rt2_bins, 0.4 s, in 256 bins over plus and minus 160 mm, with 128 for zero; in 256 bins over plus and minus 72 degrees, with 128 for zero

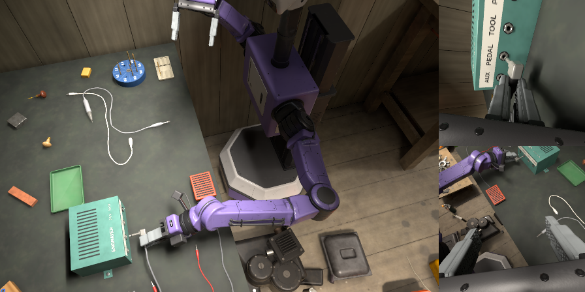R 386 86 370, 32 58 -75, 91 -41 7, 94. L 639 507 48, 93 2 -37, -37 0 -93, 12. Base. Camera 515 812 981, -15 -51 -85, -96 27 1

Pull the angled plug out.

0 128 128 128 128 128 128 0 138 128 128 128 128 128 255 128 128 128
